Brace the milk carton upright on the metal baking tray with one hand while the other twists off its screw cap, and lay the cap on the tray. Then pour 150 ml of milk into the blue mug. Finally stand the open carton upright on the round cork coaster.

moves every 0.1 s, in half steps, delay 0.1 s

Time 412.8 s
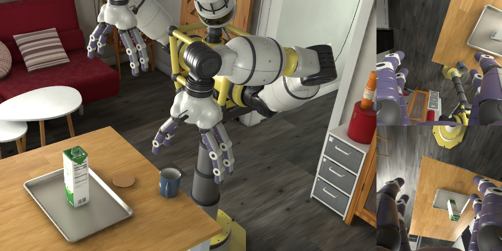C532 R449712710500600500583500444202t529383735i529616735m471616735r471384735e426662820 L524726567500600500417500556202t529617735i529383734m471383734r471617734e623666626

hold
R500494500 L500494500e498488505
R500480500e491490495 L500480500e495466513
R500464500e488480493 L501462502e493446519
R499454503e489472492 L499452503e493440519
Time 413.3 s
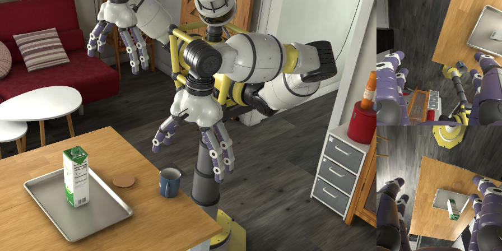C532 R449709709500600500583500444202t529383735i529616735m471616735r471384735e426661820 L524723567500600500417500556202t529617735i529383734m471383734r471617734e622663627

R500452500e492470493 L500452500e493442514
R502462499e490472494 L500464500e498450510
R499480498e488484494 L501480497e501462506
Re491498495
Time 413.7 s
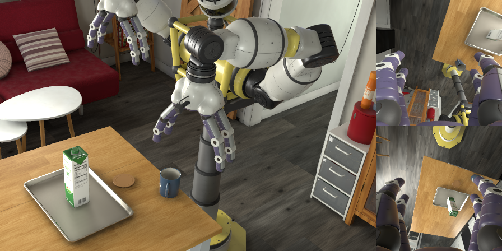C532 R449700710500600500583500444202t529383735i529616735m471616735r471384735e424655819 L524714567500600500417500556202t529617735i529383734m471383734r471617734e621651631

hold
hold
hold
hold
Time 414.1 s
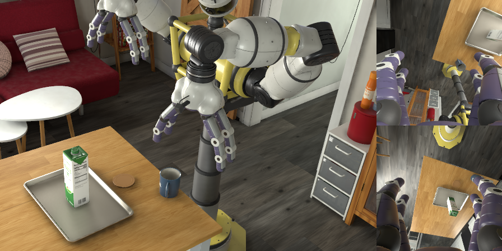C532 R449700710500600500583500444202t529383735i529616735m471616735r471384735e422655818 L524714567500600500417500556202t529617735i529383734m471383734r471617734e621649631

R494506492500502500500t500512500i500488500m500488500r500512500e505496497 L510518498490502507500t500488500i500512500m500512500r500488500e552512493
R490514483500506500500e511490495 L521542492480504514500e603524493
R488520475501510502500t500510500i500489500m500489500r500511500e516490492 L535560490471504523500t500489500i500511500m500511500r500489500
R484520472499510503500t500506499i500490499m500490499r500510499e515492490 L540568490467504529500t500494500i500511500m500511500r500489500
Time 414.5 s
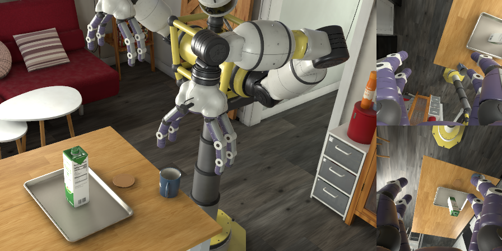C532 R447702707500600500581500441184t529395735i529605735m471605735r471395735e423654818 L526720565494599490418501557185t529606735i529395735m471395735r471605735e630651630

R481522474499510503500t500505500i500489500m500489500r500511500e507500488 L536568492467506529500t500495500i500511500m500511500r500489500
R481520474497508504500t500506500i500489500m500489500r500511500 L530564493471508527500t500495500i500511500m500511500r500489500
R481520474497508504500t500507500i500489500m500489500r500512500 L526560494474508525500t500493500i500511500m500511500r500489500
R485516478499508503500t500508500i500489500m500489500r500511500 L528558493477506522500t500492500i500511500m500511500r500489500
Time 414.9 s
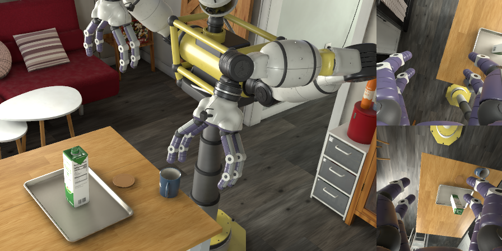C532 R443707701499600500577501436165t529402735i529592735m471592735r471408735e425654814 L533733562475591467420500560166t529598735i529407735m471407735r471593735e661663630

R489514481499508503500t500508500i500489500m500489500r500511500 L522552496479506521500t500492500i500511500m500511500r500489500
R489514481498506501500t500509500i500489500m500489500r500512500 L512544497482508518500t500492500i500511500m500511500r500489500
R488514484498504501500t500509500i500488500m500488500r500512500 L506542499484510517500t500491500i500511500m500511500r500489500e564588494
R486514485499504503500t500509500i500488500m500488500r500512500 L505540497485510514500t500491500i500511500m500511500r500488500e556566507
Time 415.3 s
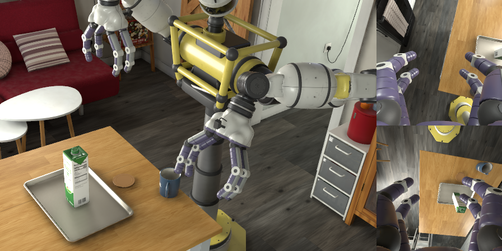C532 R440710697499600500573501432140t529413735i529578735m471578735r471422735e426655811 L536743560461581455424499565141t529588735i529421735m471421735r471579735e680682629

R488514484499506503500t500509500i500488500m500488500r500512500 L504540498485510516500t500491500i500510500m500510500r500490500e551544518
R484518476499508503500t500510500i500488500m500488500r500512500 L485540505486520518500t500491500i500505500m500505500r500495500e547556511
R480522472499510503500t500510500i500488500m500488500r500512500 L460540510488532521500t500490500i500504500m500504500r500497500e540570501
R477528465499512503500t500510500i500488500m500488500r500512500 L437538512492542521500t500490500r500498500e520574486
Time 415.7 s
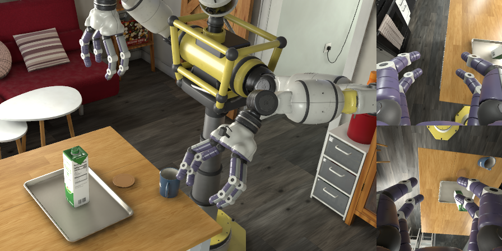C532 R437714693498600499570501428113t529425735i529564735m471564735r471437735e426657808 L533751561446570453433497574119t529576735i529431735m471431735r471569735e692695631

R475530461499514503500t500511500i500488500m500488500r500512500 L416528518496550520500t500500499i500505500m500505500r500494500e495592462
R477528465499512503500t500512500i500490500m500490500r500505500 L410516521499550516500t500494500i500515499m500515499r500485499
R478526468496510502500t500512500i500495500m500495500r500505500 L419512516502544513500t500497500i500503500m500503500r500497500
R481524474496510502500t500512500i500496500m500496500r500504500 L427510515502540513500t500496500i500496500m500496500r500505500
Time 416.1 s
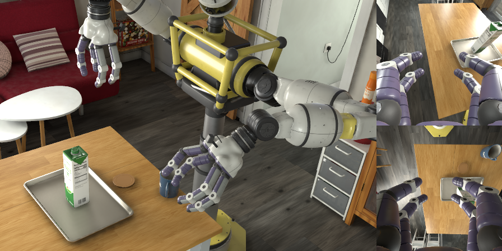C532 R432720685497600500562502422085t529440735i529550735m471550735r471448735e428661801 L515756566425561475463493593102t529569735i529441734m471441734r471559734e691715623

R482520475497510504500t500501500r500502500 L429510514501538511500
R484520475497508504500t500505499i500489498m500489498r500511498 L431510513501536511500r500505500
R483520473497508504500t500505500i500499500m500499500r500501500 L430512511501534511500e420612454
R482522475496508502500t500507499i500493499m500493499r500507499 L428512512502536513500
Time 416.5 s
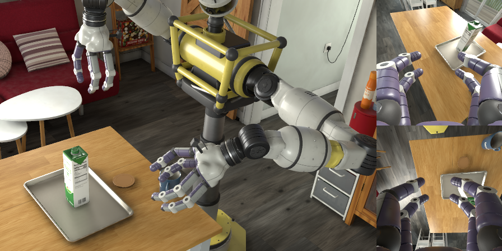C532 R428725680496600499557502418071t529447734i529544734m471544734r471455734e429663797 L500758570416555498492491599107t529567734i529434735m471434735r471566735e679741611

R482520475496508502500t500501500i500503500m500503500r500498500 L427508515501536511500
R483520473498510501500t500501500i500504500m500504500r500497500 L427514515502536510500
R482522471498510501500 L423514515502536510500
R480524472497510504500 L419514512501538511500
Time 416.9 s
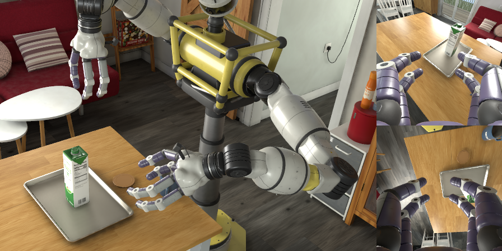C532 R424729674496600499551502414069t529452734i529546734m471546734r471454734e430667791 L484760574415548523521491597108t529567734i529434735m471434735r471566735e657763603

R478524473497510504500 L416512515501540511500
R480524472496510502500 L416514518500540509500
R478526468496510502500 L410516516500540509500
R478528468495510504500 L406516520500542509500
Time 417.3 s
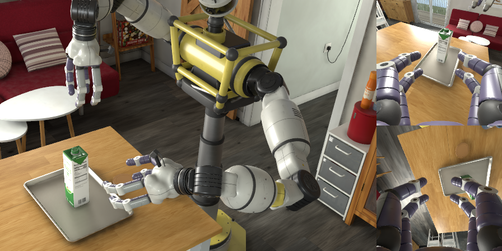C532 R420734668495600499544502410070t529452734i529548734m471548734r471453734e432671785 L467762579423540549551494586108t529567734i529434735m471434735r471566735e625777599

R478524468495510504500 L404520526500540509500
R479524470496510502500 L406522531499538507500
R480524472496510502500 L417526535498528505500
R483522473495508504500 L430530540498518501500
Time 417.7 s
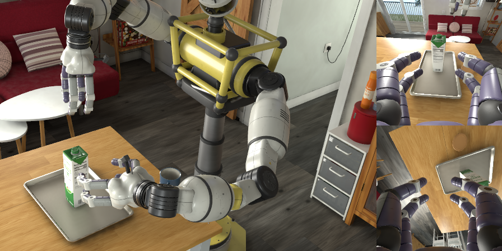C532 R415739661494600499537501407070t529452734i529548734m471548734r471453734e435677778 L448765586439533572576499565108t529567734i529433735m471434735r471566735e587775600

R487516482495508504500 L453528536497508499500
R493510486 L473522528
R494506492 L487516515
hold
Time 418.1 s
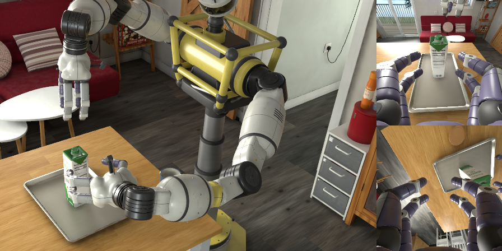C532 R413743657493600498533500405070t529452734i529548734m471548734r471453734e437681774 L439770594444533576580500559108t529567734i529433735m471434735r471566735e572774604

R500498500
hold
hold
R499500498500502500500
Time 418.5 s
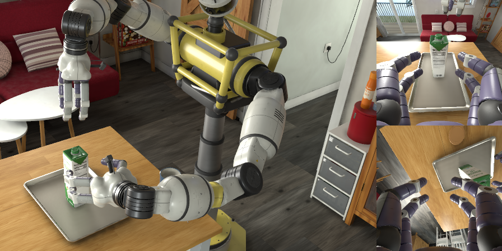C532 R413743657492600497533500406070t529452734i529548734m471548734r471453734e437680774 L439771593443534575580500560108t529567734i529433735m471434735r471566735e573775604

R500500500
L501502497
hold
L500500500
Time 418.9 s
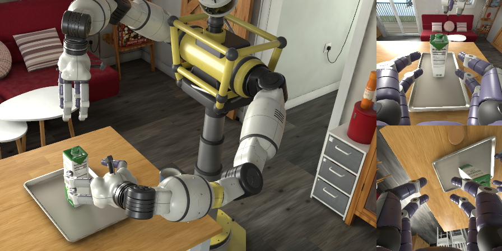C532 R413743657492600497532500405070t529452734i529548734m471548734r471453734e437680774 L439771593443534575580500561108t529567734i529433735m471434735r471566735e573775604

hold
hold
Rt500509500i500491500m500491500r500509500 L489506514t500490500i500510500m500510500r500490500
Rt500511500i500489500m500489500r500511500 L475514532t500497500i500505500m500505500r500495500
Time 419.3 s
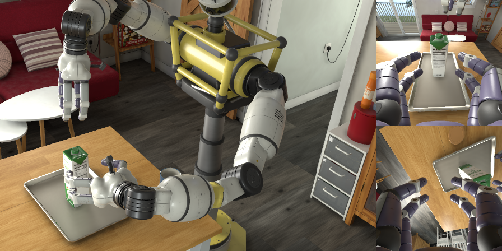C532 R413743657492600497532500405069t529453734i529547734m471547734r471453734e437680774 L439771593443534575580500561107t529566734i529434735m471434735r471566735e573775604

Rt500511500i500489500m500489500r500511500 L459524553t500490499i500515498m500515498r500485498
Rt500504499i500493499m500493499r500507499 L450528562500498500500t500495500i500505500m500505500r500495500
Rt500502500i500497500m500497500r500503500 L451528561t500491499i500511499m500511499r500489499
Rt500506499i500492498m500492498r500508498 L459524553t500499501i500499501m500499501r500501501
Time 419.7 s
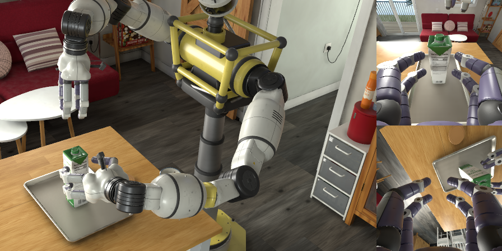C532 R412743657492600497532500405045t529464734i529535734m471535734r471465734e437680774 L430776605443535574579500561085t529556734i529446734m471446734r471554734e571780606

Rt500501501i500500501m500500501r500500501 L470516539
Rt500504499i500493499m500493499r500507499 L480512527r500504501
Rt500497501i500503502m500503502r500497502 L489506514
Ri500503501m500503501r500497501 Li500499500m500499500
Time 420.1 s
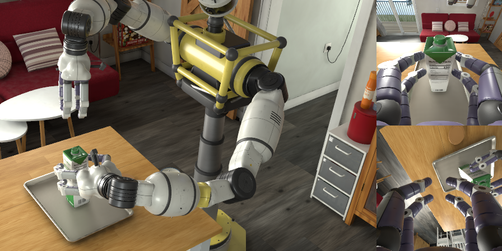C532 R413743657492600497532500405037t529468734i529531734m471531734r471469734e437680774 L424780613443535574579500561085t529556735i529445734m471445734r471555735e569784609

hold
Ri500502500m500502500
hold
hold
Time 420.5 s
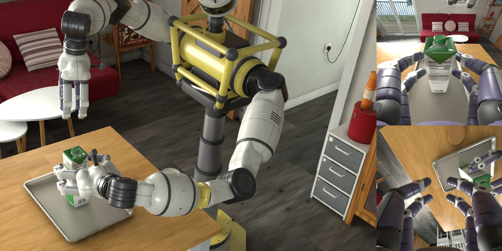C532 R413743657492600497532500405044t529465735i529535735m471535735r471465735e437680774 L424780613442534574579500561086t529556735i529445734m471445734r471555735e569784609

L500498500
hold
hold
hold
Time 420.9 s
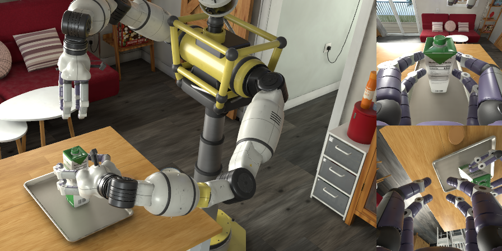C532 R413743657492600497532500405044t529465735i529535735m471535735r471465735e437680774 L424780613442534574579500561086t529556735i529445734m471445734r471555735e569784609

Lt500493500i500506500m500506500r500494500
Lt500487500i500512500m500512500r500488500
Lt500487500i500512500m500512500r500488500
Lt500498500i500502500m500502500r500498500
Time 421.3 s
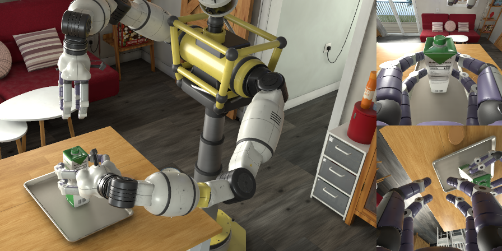C532 R413743657492600497532500405044t529465735i529535735m471535735r471465735e437680774 L424780613442534574579500561069t529547735i529452735m471452735r471548735e569784609

Lt500494498i500509498m500509498r500491498
Lt500485495i500521494m500520494r500479494
Lt500477493i500532491m500531491r500468490
Li500530491
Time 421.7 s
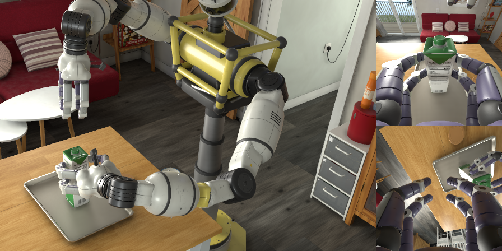C532 R413743657492600497532500405044t529465735i529535735m471535735r471465735e437680774 L424780613442534574579500561062t529543734i529456734m471456734r471544734e569784609

hold
hold
hold
L497490512
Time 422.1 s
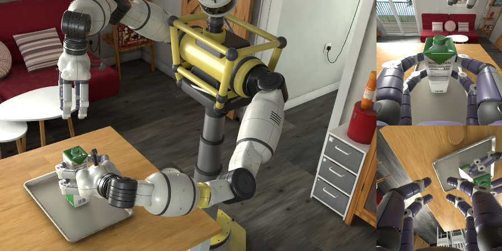C532 R413743657492600497532500405044t529465735i529535735m471535735r471465735e437680774 L424780613442534574579500561061t529543734i529456734m471456734r471544734e569784609

L495482527
L490480549
L490484567
L488490577
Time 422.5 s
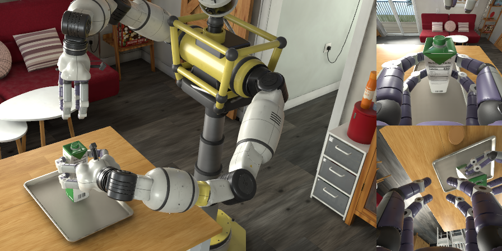C532 R413743657492600497532500405044t529465735i529535735m471535735r471465735e437680774 L422777620442535574579500561061t529543734i529456734m471456734r471544734e570785609

L489494574
L489496574
R500500500 L488498572
R495506489496500502500 L490496567
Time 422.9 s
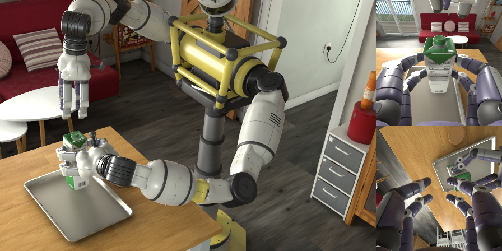C532 R413743657492600497532500405044t529465735i529535735m471535735r471465735e437680774 L419777636442535574579500562061t529543734i529456734m471456734r471544734e571790610

R489514481495502503500 L491498560
R486522476495502503500 L494504547
R488526475495502503500 L495510536
R491526480 L496510524
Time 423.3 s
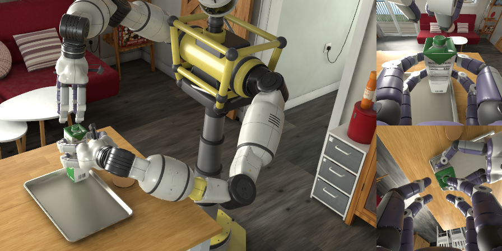C532 R410746653491599495531498405044t529465735i529535735m471535735r471465735e437683772 L417778648442535574579500562061t529543734i529456734m471456734r471544734e571794612

R494518487 L498508514
R499508494 L501504506
R501502497 L501500502
hold
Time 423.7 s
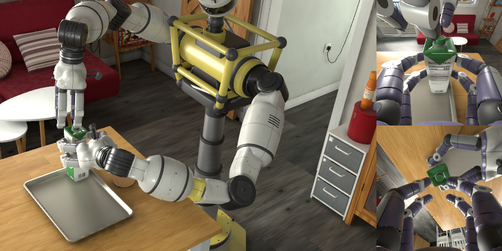C532 R409749650491599494531497405044t529465735i529535735m471535735r471465735e438686770 L417780651442534574579500561061t529543734i529456734m471456734r471544734e571796613

hold
R502508499t500501500i500499500m500499500r500501500
R503518496t500504499i500495499m500495499r500506499
R502524495502500499500t500501500i500499500m500499500r500501500
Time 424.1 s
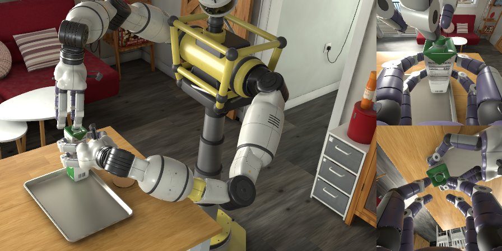C532 R409750650490599493531497405043t529466735i529534735m471534735r471466735e437685770 L417780651442534574579500561061t529543734i529456734m471456734r471544734e571796613

R501524497t500504499i500495499m500495499r500505499
R500520500502500499500t500500501i500501500m500501500r500499500
R498512501
R500506500
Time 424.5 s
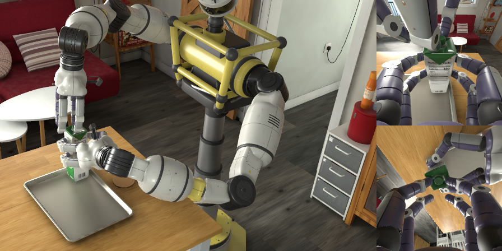C532 R409755650491599495531498405037t529468735i529531734m471531734r471469734e437688769 L417780651442534574579500561061t529543734i529456734m471456734r471544734e571796613

Rt500499500
hold
hold
Rt500512500i500489500m500489500r500511500
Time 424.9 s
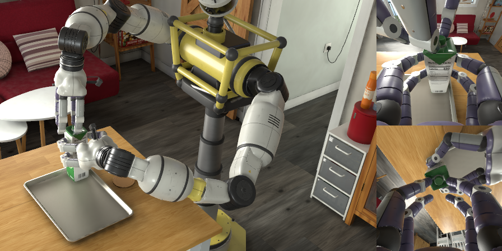C532 R409755650491599495531498405039t529468734i529533734m471533734r471468734e437688769 L417780651442534574579500561061t529543734i529456734m471456734r471544734e571796613

hold
Rt500512500i500489500m500489500r500512500
R499504498500502500500t500502499i500497499m500498499r500503499
Rt500509495i500486494m500490495r500511495
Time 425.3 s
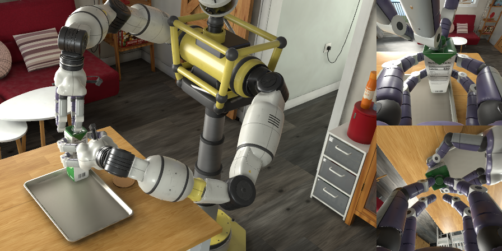C532 R409755650491600495531498405023t529476736i529526735m471522734r471479734e437688769 L417780651442534574579500561061t529543734i529456734m471456734r471544734e571796613

Rt500516492i500476489m500480490r500520490
Rt500520491i500473488m500477490r500523489
Ri500473488
Rt500521492i500471488m500485494r500515494
